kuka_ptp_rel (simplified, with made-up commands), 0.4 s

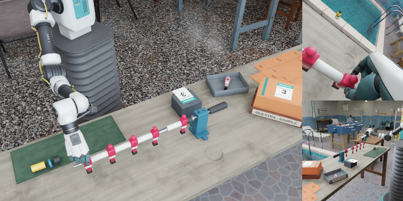R joints 40 23 63 12 -70 10, 608 -455 132, -5 1 -100, 94 -34 -5, 12, tips 15 28 124, 15 64 125, 6 46 62, -10 43 55, -22 42 51. Torso joints 387. Base. Camera 1281 -770 1060, -52 53 -67, 73 68 -2

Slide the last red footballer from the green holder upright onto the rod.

PTP_REL {A1 -0.21, A2 -0.15, A3 0.51, A4 -0.17, A5 -0.27, A6 0.22}
GRIP(0.0)
